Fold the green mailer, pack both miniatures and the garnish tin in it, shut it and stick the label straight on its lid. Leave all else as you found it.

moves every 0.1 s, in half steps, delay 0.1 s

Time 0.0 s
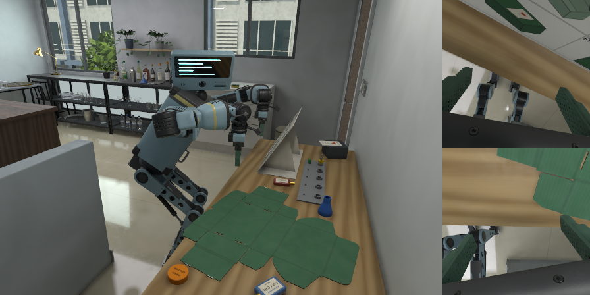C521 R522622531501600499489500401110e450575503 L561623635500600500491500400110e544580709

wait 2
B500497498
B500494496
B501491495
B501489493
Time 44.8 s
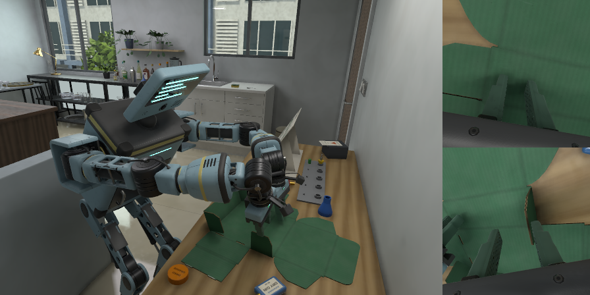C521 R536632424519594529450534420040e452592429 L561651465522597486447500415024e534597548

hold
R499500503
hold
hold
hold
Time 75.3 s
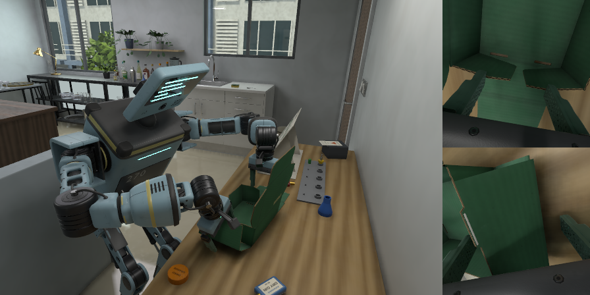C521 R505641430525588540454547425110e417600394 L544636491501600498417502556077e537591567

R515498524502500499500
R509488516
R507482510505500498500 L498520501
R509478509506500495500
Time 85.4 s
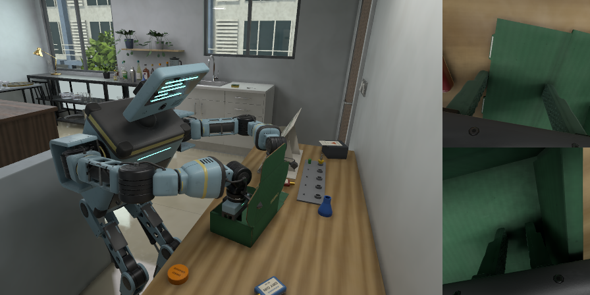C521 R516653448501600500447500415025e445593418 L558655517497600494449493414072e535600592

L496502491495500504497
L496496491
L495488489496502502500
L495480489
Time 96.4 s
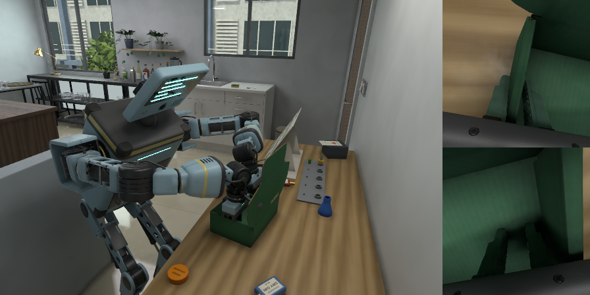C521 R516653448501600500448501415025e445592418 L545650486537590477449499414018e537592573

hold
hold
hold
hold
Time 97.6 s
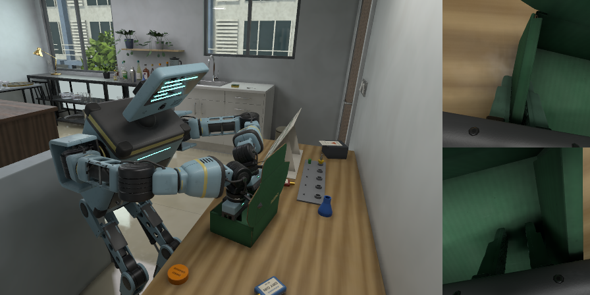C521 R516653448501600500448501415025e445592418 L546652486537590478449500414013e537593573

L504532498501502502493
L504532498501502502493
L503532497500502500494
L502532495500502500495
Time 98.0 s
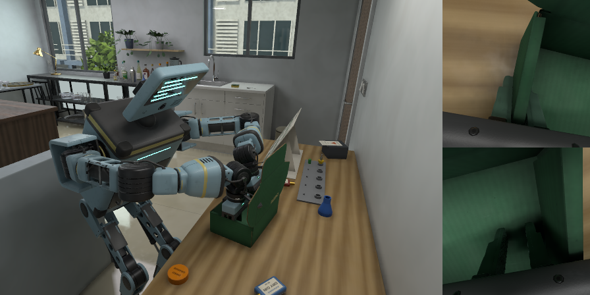C521 R516653448501600500448501415025e445592418 L546652487536591478449500414009e537593573

L502532495500502500495
L502536495
L502540495
L502542495
L502544495500502500515
hold
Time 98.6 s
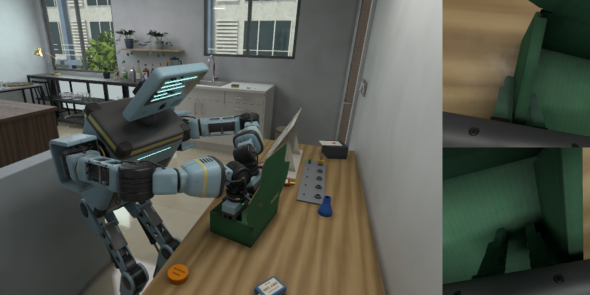C521 R516653448501600500448501415025e445592418 L546652487537591479449500414008e537594573

L502544495
hold
hold
hold
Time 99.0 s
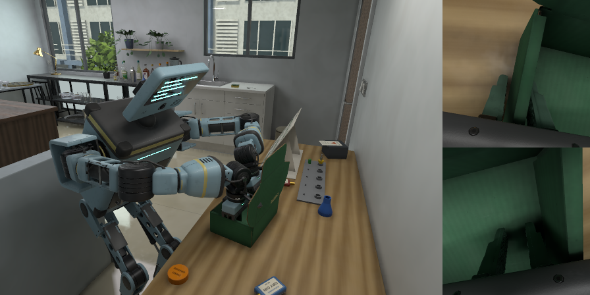C521 R516653448501600500448501415025e445592418 L545653487534591478448499414023e537594573

L507536497499500494512
L507512497
L508490499
L508486499e498484501
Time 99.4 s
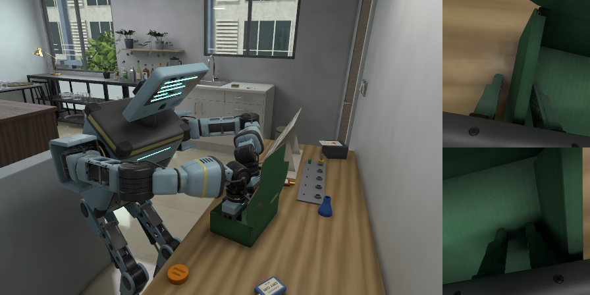C521 R516653448501600500448501415025e445592418 L545652487534592479448499415035e537594574

L505490498e499488503
L501498497499500498500
hold
hold
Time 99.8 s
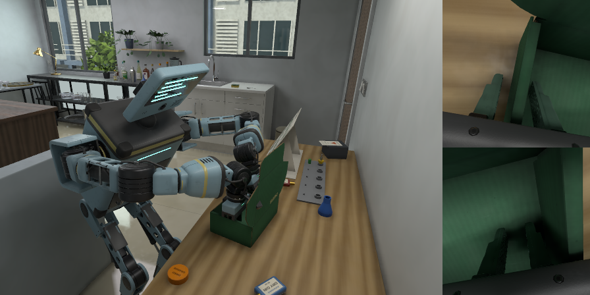C521 R516653448501600500448501415025e445592418 L546650487536591478448500414035e537592574

hold
R502480499 L504462498507500510500
R501432497 L504424500514500520500
R504390498e493442510 L502404499518500529500
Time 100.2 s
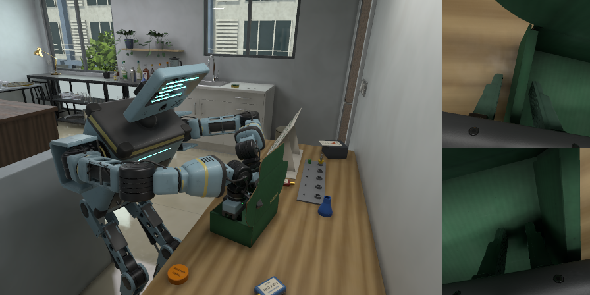C521 R516647448500600500448500415025e445589419 L547643486530594482448500414035e537588572

R497384497500498500500e492438510 L501412506518498531500
R486392484498494501500e483444501 L511440528513492518500
R472410467499490503529e471456485 L526476556504486505500
R456438452501490502500 L541496585501484497500
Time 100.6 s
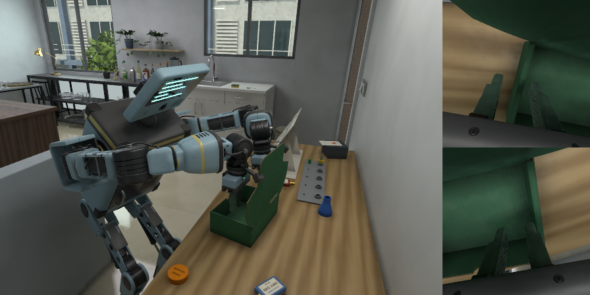C521 R513624444500600500451500413026e441577418 L549629492517598492453500412035e536583573

R445472441501492502540 L547506604501482497517e493510591
R437500428500494500540 L549510608501482497500e487510593
R430514418502494499527 L548510606499484498532
R425524411503492501500 L544512597499484498500
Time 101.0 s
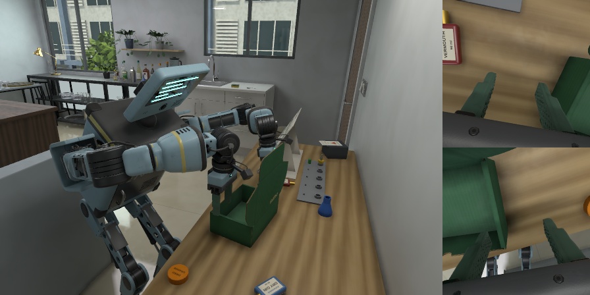C521 R500622429501600500456500410082e427577405 L559631515519598493464501407067e533586593

R425530411501492502500e416520441 L540514587499486498500
R426532410500494500500e415520448 L536512576499488498500
R428534410500494500500e416526455 L534510570499488498500
R428536410500492500500e422526463 L531510563499490498500
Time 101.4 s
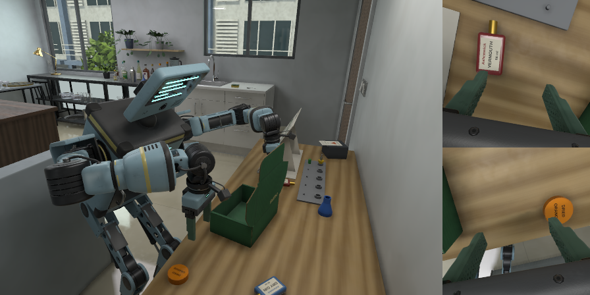C521 R484628410501600501461501408082e409582393 L567633532521598494474500403073e529590606

R433536414499492503500e428526471 L525510555499490498500
R458520446e456514485 L515506533
R487506482
R502500499 L503502501
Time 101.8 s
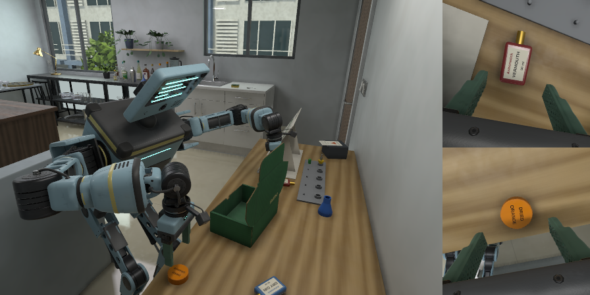C521 R474633398500600500464500407082e399585389 L570634540522597495478500402073e526592612

hold
hold
hold
R498500501 L497500499
L497498499
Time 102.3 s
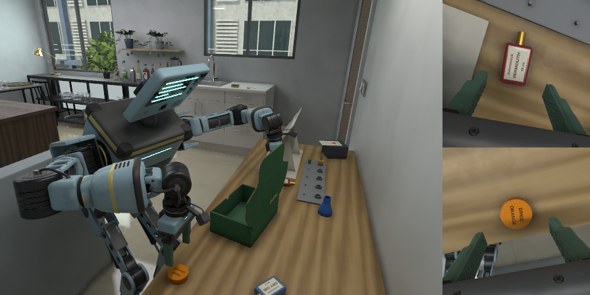C521 R475633398500600500464500407082e399585389 L570635540522597495478500402073e526592611

hold
R500498500
hold
hold
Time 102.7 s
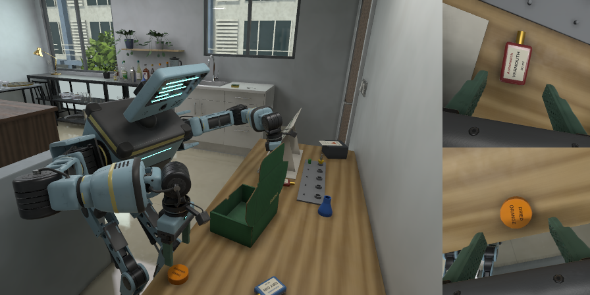C521 R474633398500600500464500407082e399585389 L570634540522597495478500402073e526592611

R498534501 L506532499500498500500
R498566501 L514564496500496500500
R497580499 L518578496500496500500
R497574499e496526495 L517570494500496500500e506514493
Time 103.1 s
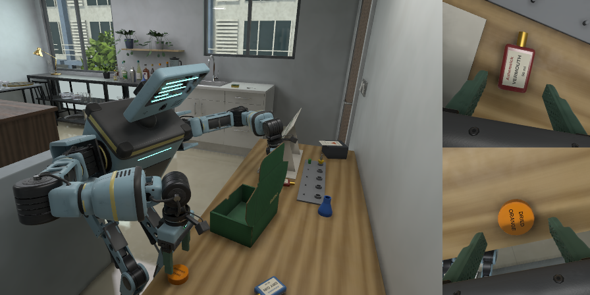C521 R474644398500600500464500407082e398590388 L572645539522597496480500402073e527595611

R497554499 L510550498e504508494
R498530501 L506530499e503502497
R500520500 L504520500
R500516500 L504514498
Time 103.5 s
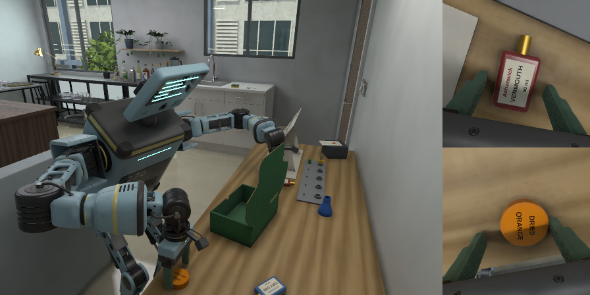C521 R474652398500600500464500407082e398593388 L574653539522597496481500402073e528596610

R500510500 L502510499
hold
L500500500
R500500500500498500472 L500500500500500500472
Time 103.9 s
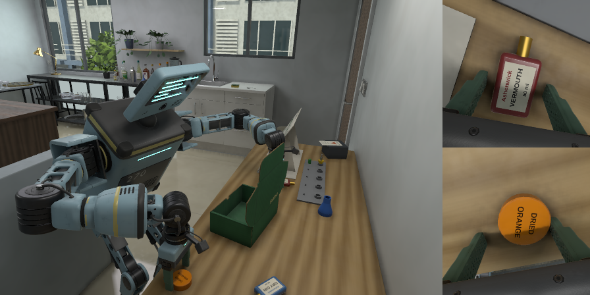C521 R474654398500600500464500407082e398594388 L574654539522597496481500402073e528596609

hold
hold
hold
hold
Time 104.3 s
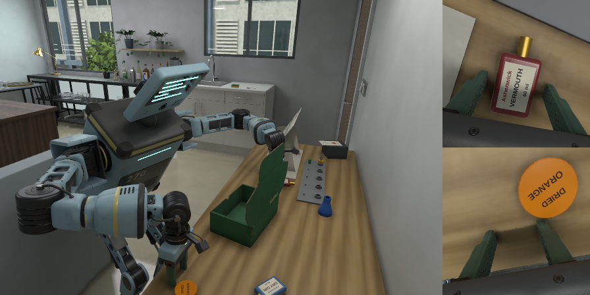C521 R474654398500600500465500406054e398594388 L574654539522597496481500402073e528596609

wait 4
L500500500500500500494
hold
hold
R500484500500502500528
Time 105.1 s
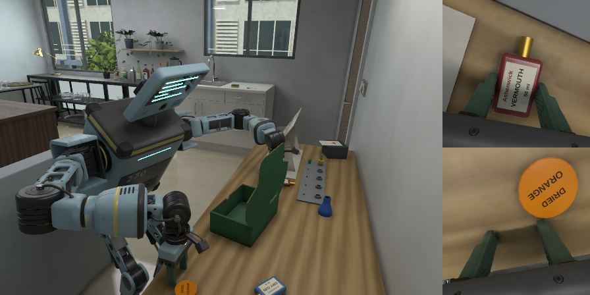C521 R474654398500600500465500406054e398594388 L574654539522597496481500402049e528596609

R502468499
R505458491
R511460480
R523470459
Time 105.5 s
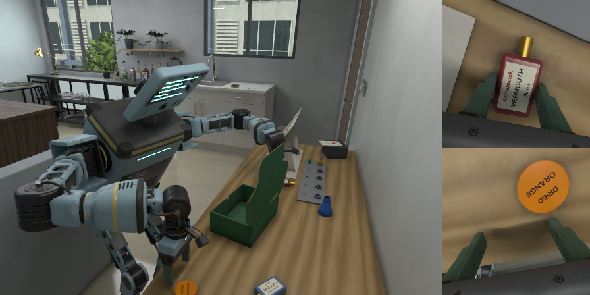C521 R474647397500600500464500407082e399591388 L574654539522597496481500402049e528596609

R535484440
R535502442e535500509
R526516455e526502508
R513528476
